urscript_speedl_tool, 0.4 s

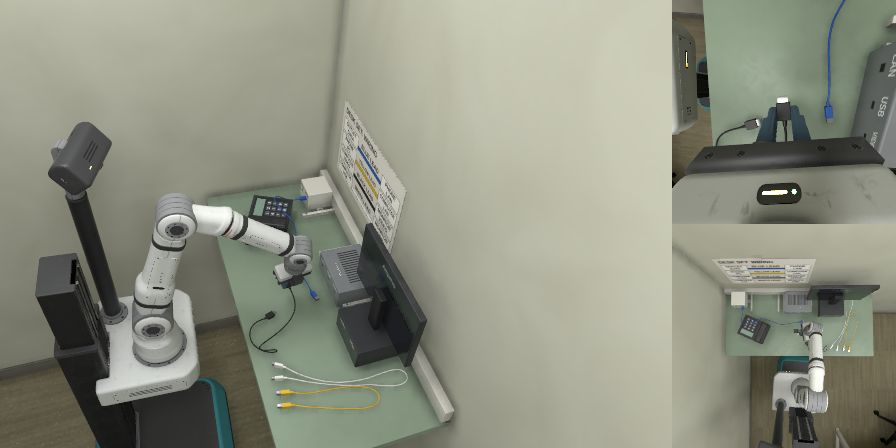R -20 1368 1108, -14 96 23, 87 1 49, 19. Base. Camera 1458, 7 70 71, 100 -10 0

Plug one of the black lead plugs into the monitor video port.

speedl(in_tool([-0.063, 0.032, -0.026, -0.20, -0.01, 0.69]), a=5)
rq_move(228)
set_base([0.000, 0.000, 0.000])
